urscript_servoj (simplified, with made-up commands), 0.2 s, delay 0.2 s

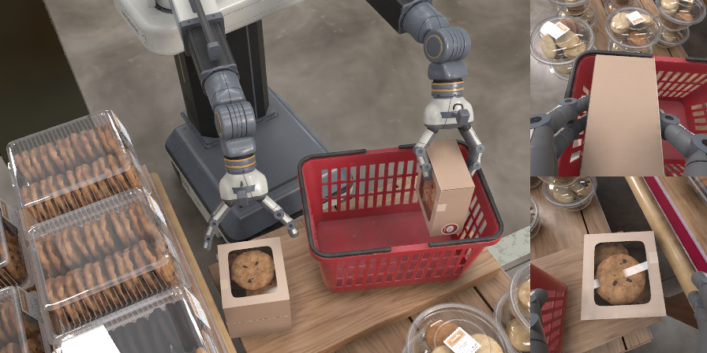R joints 13 82 102 -8 -51 104, 670 -344 237, 47 -22 -85, -41 -91 1, 126, tips 0 -87 138, 12 86 139, -12 86 140. L joints -5 88 187 17 -54 64, 788 49 304, 54 -28 -79, -43 -90 3, 61, tips 0 43 145, 12 -35 146, -12 -35 146. Torso joints 577. Camera 1309 -607 1256, -58 28 -77, 51 86 -7
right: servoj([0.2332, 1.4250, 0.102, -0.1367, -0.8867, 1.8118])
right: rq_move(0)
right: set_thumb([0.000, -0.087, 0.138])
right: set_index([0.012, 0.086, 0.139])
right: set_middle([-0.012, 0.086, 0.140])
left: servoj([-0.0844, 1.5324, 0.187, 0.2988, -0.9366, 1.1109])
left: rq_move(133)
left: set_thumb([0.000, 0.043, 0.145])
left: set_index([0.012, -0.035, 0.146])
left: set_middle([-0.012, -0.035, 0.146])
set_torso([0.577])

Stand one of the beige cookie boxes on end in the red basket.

right: servoj([0.2356, 1.3782, 0.111, -0.1408, -0.8383, 1.8169])
right: set_thumb([0.000, -0.088, 0.138])
left: servoj([-0.0851, 1.3809, 0.198, 0.3386, -0.7926, 1.0500])
left: rq_move(163)
left: set_thumb([0.000, 0.026, 0.143])
left: set_index([0.012, -0.020, 0.144])
left: set_middle([-0.012, -0.020, 0.144])
